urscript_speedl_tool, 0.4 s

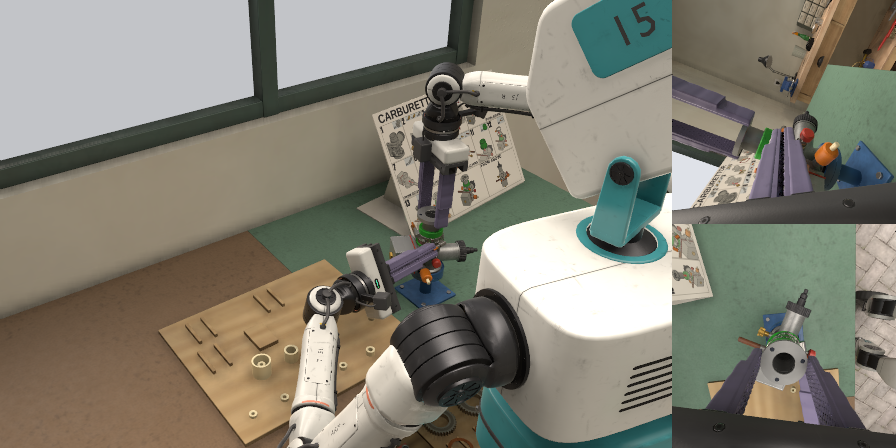R 189 717 1125, 0 100 0, 36 0 -93, 57. L 179 775 1077, 77 0 64, 33 86 -39, 3. Base. Camera 914, 0 55 83, 100 -1 0

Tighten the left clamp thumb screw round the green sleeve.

speedl(in_tool([0.000, 0.000, 0.000, 0.00, 0.00, 0.00]), a=5) # right
rq_move(162) # right
speedl(in_tool([-0.008, -0.010, 0.001, -0.01, 0.00, 1.14]), a=5) # left
rq_move(220) # left
set_base([0.000, 0.000, 0.000])
